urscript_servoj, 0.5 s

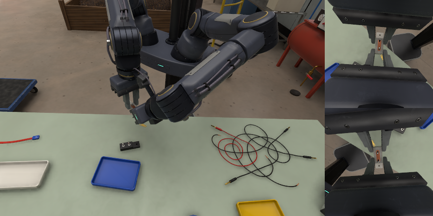R joints -35 74 12 49 -28 73 -24, 518 173 109, 0 -1 -100, 97 -25 0, 24. L joints 42 61 49 71 -19 77 -103, 528 213 100, -18 -68 -71, -97 26 0, 23. Torso joints 520. Camera 830 495 525, -61 -38 -70, -57 82 5
servoj([-0.6049, 1.2870, 0.2069, 0.8524, -0.4956, 1.2815, -0.4254]) # right
rq_move(200) # right
servoj([0.7302, 1.0616, 0.8476, 1.2307, -0.3399, 1.3374, -1.8019]) # left
rq_move(202) # left
set_torso([0.520])

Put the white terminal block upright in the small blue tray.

servoj([-0.5833, 1.1563, 0.2113, 0.9765, -0.4871, 1.2906, -0.4281]) # right
servoj([0.7303, 1.0707, 0.8429, 1.1941, -0.3287, 1.3277, -1.7836]) # left
rq_move(255) # left
